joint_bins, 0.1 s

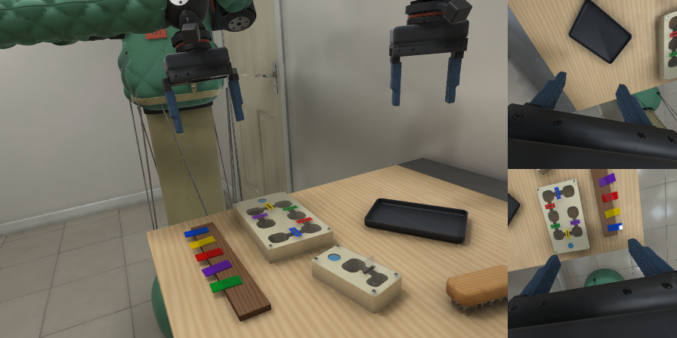R joints 85 29 -89 107 -107 84 -109, 762 14 215, 22 6 -97, 13 -99 -3, 104. L joints 121 -16 144 88 51 53 109, 868 380 220, -1 0 -100, -46 -89 0, 77. Torso joints 745. Camera 1385 -62 328, -92 22 -33, 26 96 -10

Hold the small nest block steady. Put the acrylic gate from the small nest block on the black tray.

126 124 127 120 123 122 123 241 124 127 130 120 126 129 126 158 128
